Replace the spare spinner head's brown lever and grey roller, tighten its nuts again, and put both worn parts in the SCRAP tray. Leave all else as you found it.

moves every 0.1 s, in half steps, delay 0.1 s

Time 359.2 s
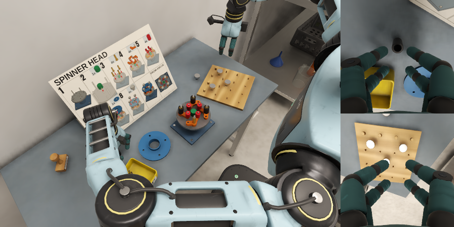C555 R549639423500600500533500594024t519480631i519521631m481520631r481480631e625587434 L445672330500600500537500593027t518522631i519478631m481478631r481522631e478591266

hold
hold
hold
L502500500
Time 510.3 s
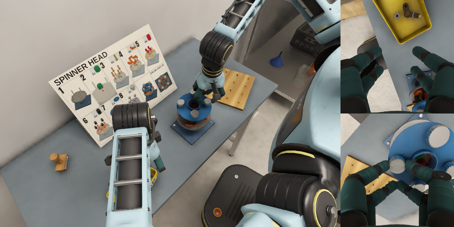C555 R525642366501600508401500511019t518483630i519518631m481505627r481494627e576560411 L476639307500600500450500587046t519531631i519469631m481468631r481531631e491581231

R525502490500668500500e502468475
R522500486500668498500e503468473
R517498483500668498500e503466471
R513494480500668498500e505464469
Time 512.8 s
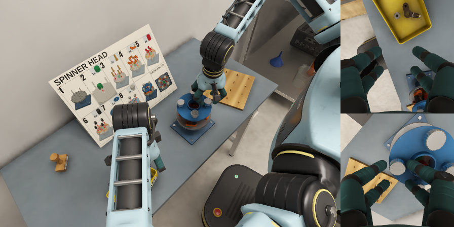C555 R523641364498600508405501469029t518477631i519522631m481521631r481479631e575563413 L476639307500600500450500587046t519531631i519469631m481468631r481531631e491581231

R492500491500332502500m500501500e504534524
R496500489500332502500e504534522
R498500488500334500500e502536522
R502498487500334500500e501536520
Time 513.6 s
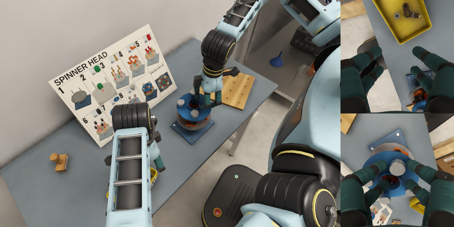C555 R522641361493600496550500414029t518477631i519522631m481523631r481478631e576573419 L476639307500600500450500587046t519531631i519469631m481468631r481531631e491581231

R514502487500332500500e493532507
R516504487500332500500e488530502
R520504486500334500500e488528500
R523504492500342500500e490524500
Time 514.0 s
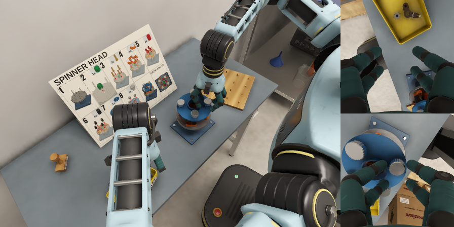C555 R524641359499600492599500486029t518477631i519522631m481523631r481478631e574578420 L476639307500600500450500587046t519531631i519469631m481468631r481531631e491581231

R520502497500382500500
hold
hold
hold
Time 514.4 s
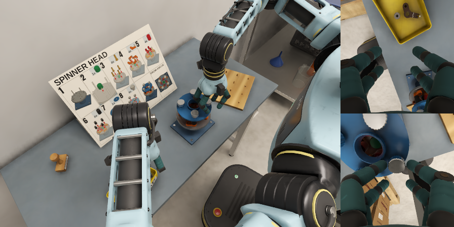C555 R526642358504600493589500545029t518477631i519522631m481523631r481478631e574580420 L476639307500600500450500587046t519531631i519469631m481468631r481531631e491581231

hold
hold
R502498500t500505500i500495500m500495500r500505500
R502498500498502500500
Rt500505500i500495500m500495500r500505500
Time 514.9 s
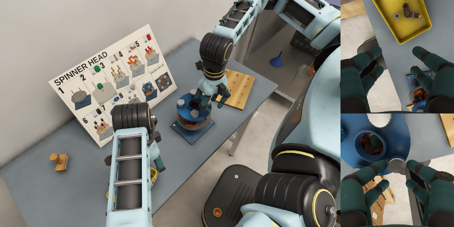C555 R526642358504600493589500546025t518479631i519520631m481521631r481479631e574580420 L476639307500600500450500587046t519531631i519469631m481468631r481531631e491581231

R500498500498512502500t500501500i500499500r500502500
R496498499500552502500t500518492i500473487m500475488r500525488
R487498498500600500500t500533480i500454465m500456466r500544466e502486498
R482498499500638500500t501541469i500447446m500451449r500549449e501478494
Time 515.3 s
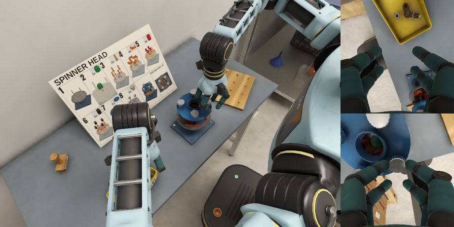C555 R526642357502600492594500535019t518482631i519518631m481508628r481492628e574580420 L476639307500600500450500587046t519531631i519469631m481468631r481531631e491581231

R480498501500658500500t501537473i500449451m500462462r500538462e503470493
R479498508500664500500t500537474m500463463e503472493
R482498513500666500500t499537474i500448450m500462462r500538462e503470491
R485498517500666500500i500448449m500462461r500538461e502470489
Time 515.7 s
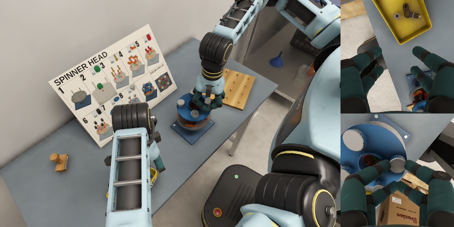C555 R522642358497600493589500455017t519484629i519517631m481505626r481496626e574575419 L476639307500600500450500587046t519531631i519469631m481468631r481531631e491581231

R489498520500666502500e502468487
R492498524502668502500e502468487
R498498525502668502500e502468487
R502498526500668500500e502468486
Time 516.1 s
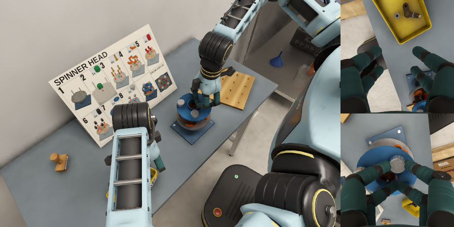C555 R520642360492600497532500405017t518484629i519517631m481505626r481496626e575572417 L476639307500600500450500587046t519531631i519469631m481468631r481531631e491581231

R508498525500666500500e501468484
R512498522500666500500e501468484
R518498519502666500500e501470484
R521498517502668500500e501470482
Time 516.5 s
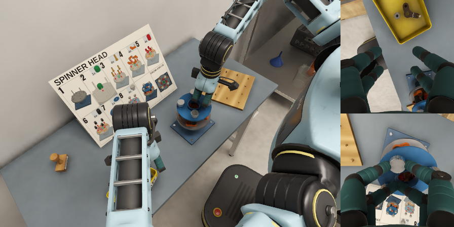C555 R521642365494600505437500422017t518484629i519517631m481505626r481496626e575565415 L476639307500600500450500587046t519531631i519469631m481468631r481531631e491581231

R524498512502668500500e503470483
R525498506500668500500e503470481
R527498501500666500500e503470481
R526498496500666498500e503470479
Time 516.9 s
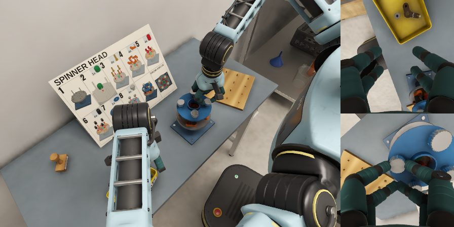C555 R524642366500600508400500500017t518484629i519517631m481505626r481496626e576561412 L476639307500600500450500587046t519531631i519469631m481468631r481531631e491581231

R525498492500666498500e502470477
R522498486500668498500e504468475
R517498483500668500500e504468475
R513498480500668500500e505466473
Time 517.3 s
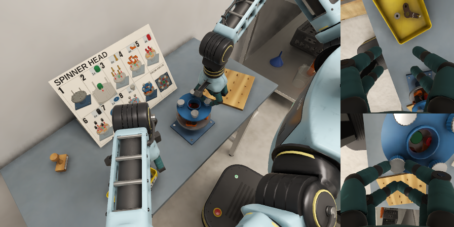C555 R528642364507600505437500578017t518484629i519517631m481505626r481496626e576556408 L476639307500600500450500587046t519531631i519469631m481468631r481531631e491581231

R508498478500660500500e503468471
R505498485498618500500e504476477
R503498491498570500500
hold
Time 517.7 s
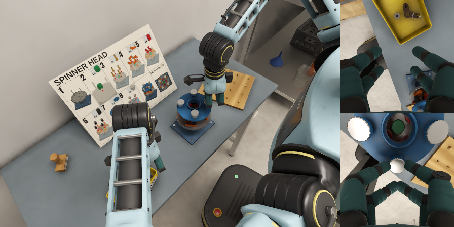C555 R529642361508600499510500599017t518484629i519517631m481505626r481496626e577551404 L476639307500600500450500587046t519531631i519469631m481468631r481531631e491581231

hold
hold
hold
R504498501498498500500t501530483i500455465m500468473r500532473
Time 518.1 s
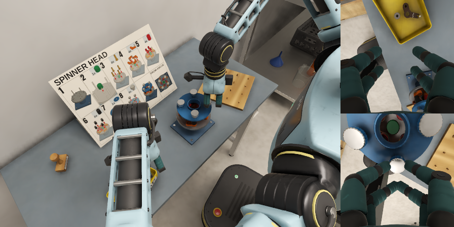C555 R528642361508600499518500598017t518484629i519517631m481505626r481496626e577551404 L476639307500600500450500587046t519531631i519469631m481468631r481531631e491581231

R503498504498488500500t500511496i500481492m500487493r500513493
R499496508500448500500t500499500i500501500m500501500r500499500
R492494514500400500500t500497500i500503500m500503500r500497500e489526518
R488494514500362500500t500497500i500504500m500503500r500497500e487532520
R486496513500342500500e485534521
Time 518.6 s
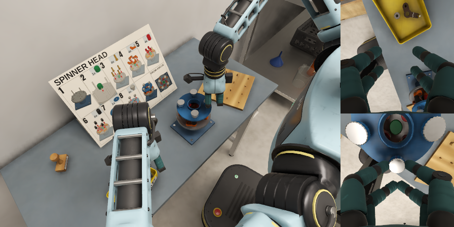C555 R528642362508600501488500599023t518481630i519519631m481507626r481493626e576554406 L476639307500600500450500587046t519531631i519469631m481468631r481531631e491581231

R490498510500336500500e490534522
R490498510500334500500m500508502r500492502e492534524
R491498508500334500500i500501500m500511503r500489503e496532523
R491498506500334500500t500499501m500511504r500489504e498532523
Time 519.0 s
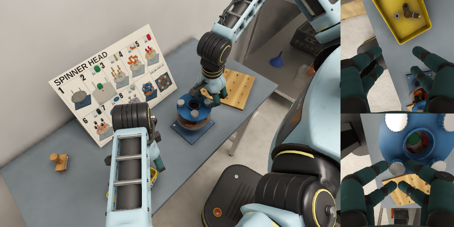C555 R525641364505600507416500555026t518479630i519522631m481511627r481489627e575559410 L476639307500600500450500587046t519531631i519469631m481468631r481531631e491581231

R490500502500332500500m500508503r500491503e500530522
R487500498500332500500t501499501m500505502e500530522
R489500496500332500500e502530522
R491500493500334500500t500499500m500502501r500498501e502532522
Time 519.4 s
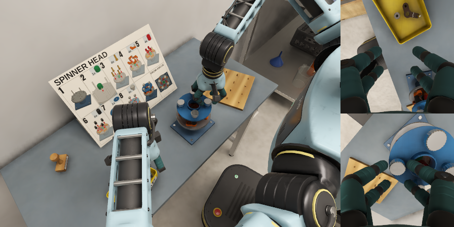C555 R523641364498600508405501469028t518478631i519522631m481521630r481479630e575563413 L476639307500600500450500587046t519531631i519469631m481468631r481531631e491581231

R494500491500334500500e504532524
R496498489500334502500e504534522
R498498488500334502500m500501500e503534520
R500498488500334502500e503536520
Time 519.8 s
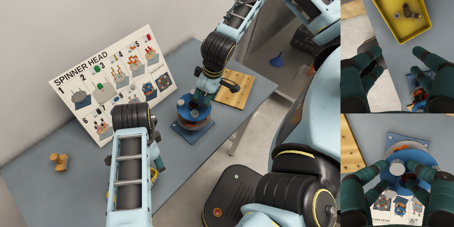C555 R522641363493600503464500407028t518477631i519522631m481522631r481478631e576568417 L476639307500600500450500587046t519531631i519469631m481468631r481531631e491581231

R504500487500332500500e503534518
R508500488500332500500e501536516
R510500488500332500500e500532514
R512500490500334502500e498532511
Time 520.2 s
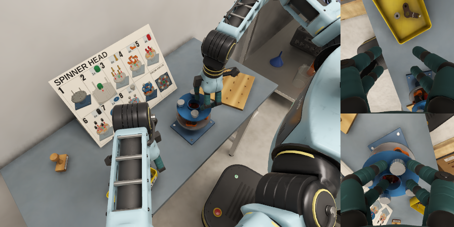C555 R522641361493600496551500414029t518477631i519522631m481523631r481478631e576574419 L476639307500600500450500587046t519531631i519469631m481468631r481531631e491581231

R514502487500334502500e493532505
R516502487500334500500e488530502
R520504488500332500500e488528500
R523504492500340500500e490524500
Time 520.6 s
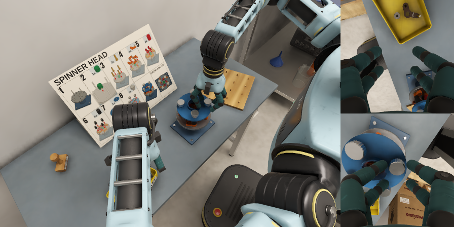C555 R524642359499600492599500485029t518477631i519522631m481523631r481478631e574578420 L476639307500600500450500587046t519531631i519469631m481468631r481531631e491581231

R520502497498382500500
hold
R506498501500472500500
hold
